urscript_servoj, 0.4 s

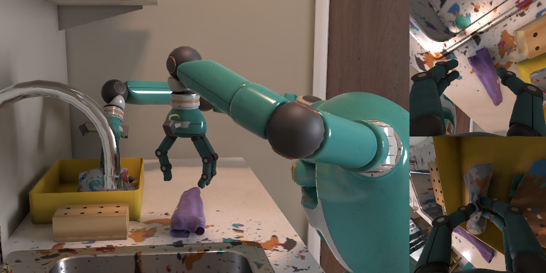R joints 121 41 -81 50 129 -71 117, 669 4 87, 5 59 -80, 10 -81 -58, 5, tips 0 -11 144, 12 11 145, -12 11 145. L joints 115 77 -58 104 -72 107 27, 473 238 133, 0 -1 -100, 86 -51 1, 69, tips 0 44 145, 12 -43 147, -12 -43 147. Torso joints 393. Base. Camera 501 1267 412, -6 -98 -18, -100 7 -1
servoj([2.1190, 0.7143, -1.4127, 0.8706, 2.2457, -1.2400, 2.0431]) # right
rq_move(245) # right
set_thumb([0.000, -0.011, 0.144]) # right
set_index([0.012, 0.011, 0.145]) # right
set_middle([-0.012, 0.011, 0.145]) # right
servoj([1.9995, 1.3473, -1.0194, 1.8184, -1.2503, 1.8724, 0.4740]) # left
rq_move(115) # left
set_thumb([0.000, 0.044, 0.145]) # left
set_index([0.012, -0.043, 0.147]) # left
set_middle([-0.012, -0.043, 0.147]) # left
set_torso([0.393])
set_base([0.000, 0.000, 0.0000])

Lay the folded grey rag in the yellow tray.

servoj([2.1003, 0.7292, -1.4115, 0.8915, 2.2417, -1.2284, 2.0484]) # right
rq_move(255) # right
set_thumb([0.000, -0.001, 0.140]) # right
set_index([0.012, 0.003, 0.142]) # right
set_middle([-0.012, 0.003, 0.142]) # right
rq_move(114) # left
set_base([0.000, 0.000, 0.0002])
